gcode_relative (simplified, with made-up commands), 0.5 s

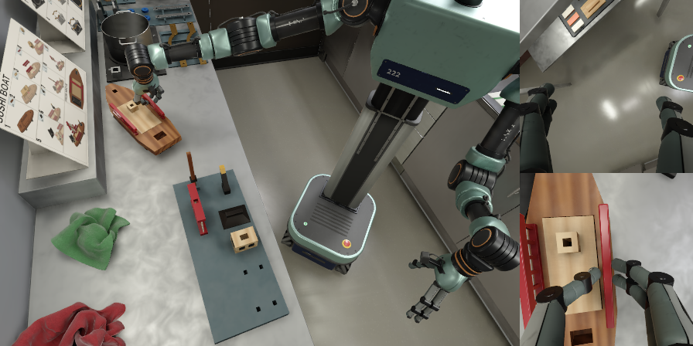R 347 -804 109, -21 -26 -94, -93 35 11, 13, tips 0 -16 145, 12 14 147, -12 15 147. L 558 202 120, 25 -21 -94, -97 -11 -23, 126, tips 0 75 145, 12 -74 147, -12 -74 147. Base. Camera 948 -119 926, -52 -20 -83, -45 89 8

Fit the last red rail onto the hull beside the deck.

T1 G91 G1 X0.0 Y0.0 Z0.0 A0.0 B0.0 C0.0 S0.0
T1 M100 (thumb) 0.0 20.8 -10.5
T1 M100 (index) 0.0 -16.6 -7.4
T1 M100 (middle) 0.0 -16.8 -7.1
